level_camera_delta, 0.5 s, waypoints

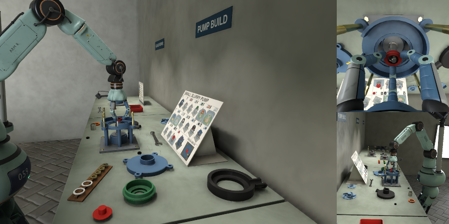R -256 264 1046, 0 100 1, 24 0 97, 36, tips 0 -26 146, 23 14 146, -23 13 146. Base. Camera 1258, 0 22 98, 100 -1 0

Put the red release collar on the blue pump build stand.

R500509500501501500485t500509496i487494494m514494494
